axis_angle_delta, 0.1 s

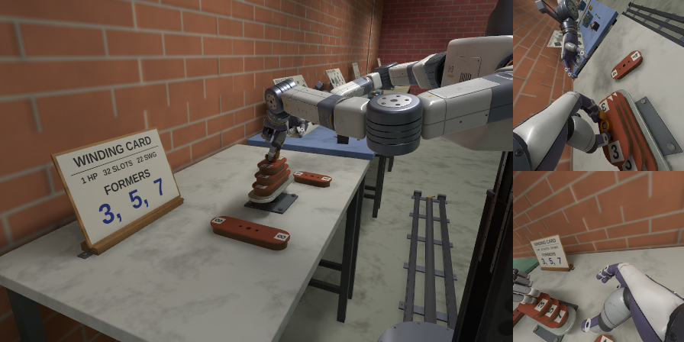R 564 -282 173, 28 77 -57, 94 -34 0, 83, tips 15 -2 124, 23 95 126, 6 96 125, -10 40 66, -21 40 59. L 621 -54 157, 31 -7 -95, 21 98 0, 25, tips 17 -26 125, 23 -66 126, 7 -67 125, -10 -41 66, -21 -39 59. Base. Camera 616 942 449, 5 -94 -33, -100 -5 0

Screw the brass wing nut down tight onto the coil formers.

right position: 0.0 0.0 0.0; thumb: 0.0 0.0 0.0; index: 0.0 0.1 0.0; middle: 0.0 0.0 0.0; ring: 0.0 0.0 0.0; little: 0.0 0.0 0.0
left position: 0.1 -0.1 0.2; rotation: -0.12 -0.34 -0.93 11.2; gripper: 1.0; thumb: -0.5 -0.4 -0.1; index: 0.0 0.0 0.0; middle: 0.0 0.0 0.0; ring: 0.0 0.0 0.0; little: 0.0 0.0 -0.1
base: 0.0 0.0 0.0
